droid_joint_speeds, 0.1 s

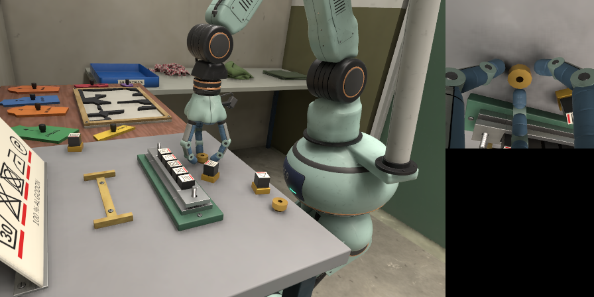R joints -19 11 125 -6 36 -73, 341 122 19, 0 0 -100, -12 99 0, 39, tips 0 -28 146, 23 14 146, -24 14 147. Torso joints 228. Base. Camera 443 774 323, -20 -90 -39, -98 19 8

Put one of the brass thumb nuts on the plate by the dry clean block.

[0.00, 0.00, 0.00, 0.00, 0.00, 0.00, 0.80, 0.000, 0.000, 0.000, 0.000, 0.000, 0.000, 0.000, 0.000, 0.000, 0.000, 0.000, 0.000, 0.00]
